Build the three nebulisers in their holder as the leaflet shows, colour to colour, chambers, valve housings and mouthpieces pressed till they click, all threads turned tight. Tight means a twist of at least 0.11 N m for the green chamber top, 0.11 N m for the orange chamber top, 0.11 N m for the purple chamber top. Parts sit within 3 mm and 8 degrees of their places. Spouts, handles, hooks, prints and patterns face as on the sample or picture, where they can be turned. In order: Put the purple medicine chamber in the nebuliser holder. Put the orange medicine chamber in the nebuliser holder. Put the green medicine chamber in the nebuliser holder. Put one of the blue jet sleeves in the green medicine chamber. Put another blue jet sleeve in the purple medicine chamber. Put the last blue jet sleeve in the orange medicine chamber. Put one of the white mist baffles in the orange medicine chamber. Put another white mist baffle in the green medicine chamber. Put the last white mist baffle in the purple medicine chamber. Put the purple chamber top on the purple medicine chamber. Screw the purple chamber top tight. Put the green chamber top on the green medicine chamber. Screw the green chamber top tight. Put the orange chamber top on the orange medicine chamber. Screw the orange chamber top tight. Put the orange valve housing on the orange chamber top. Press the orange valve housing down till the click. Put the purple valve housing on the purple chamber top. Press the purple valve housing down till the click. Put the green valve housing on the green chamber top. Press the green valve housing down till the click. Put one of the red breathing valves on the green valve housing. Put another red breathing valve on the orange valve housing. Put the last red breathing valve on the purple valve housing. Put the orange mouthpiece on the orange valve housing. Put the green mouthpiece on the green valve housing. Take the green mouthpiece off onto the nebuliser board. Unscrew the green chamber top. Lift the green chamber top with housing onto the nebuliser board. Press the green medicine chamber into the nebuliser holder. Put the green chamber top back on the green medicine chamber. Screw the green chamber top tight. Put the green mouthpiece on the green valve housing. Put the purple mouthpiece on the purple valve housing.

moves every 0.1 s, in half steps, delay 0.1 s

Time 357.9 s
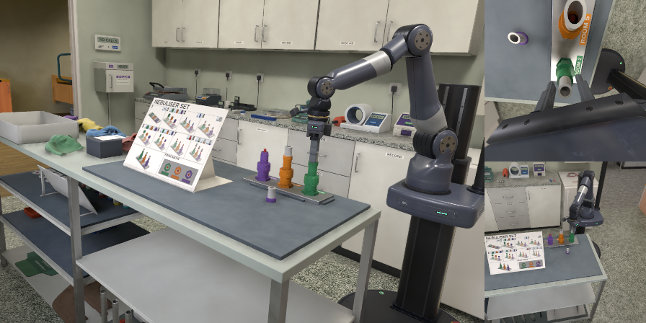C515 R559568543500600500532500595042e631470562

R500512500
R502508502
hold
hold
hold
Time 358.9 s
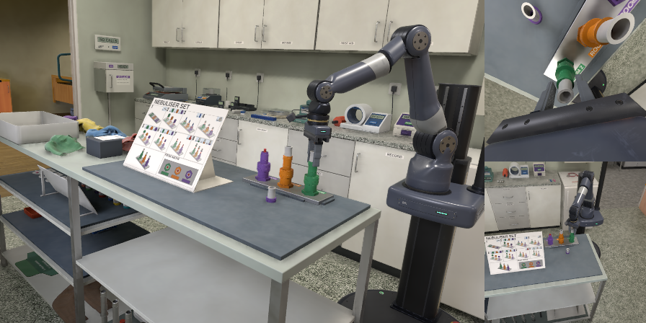C515 R559571543500600499476501597042e630471561

R502500500500404500500
R500500502500404500500
R500500502500404500500
R500498500500402500500
R502498500500404500500
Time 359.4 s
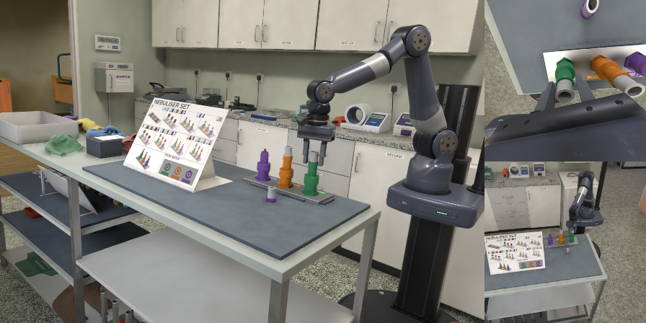C515 R559571543500600499409501541042e629471561

R502498500500402500500
R502500500500408500500
R500500502500442500500
hold
hold
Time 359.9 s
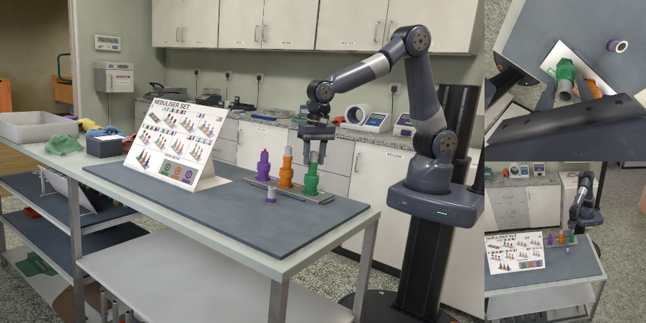C515 R559571543501600500404500472042e629471561

R502498500500500500500
hold
R500500500500500500497
R500500500
hold
R502498500500500502497
hold
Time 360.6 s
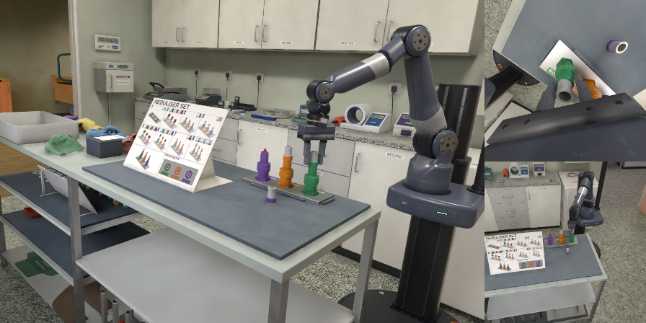C515 R559571543501600500404501472039e629471561

R500500502500500500497
R500500502
R502500500498500500497
hold
R500498502500500500500
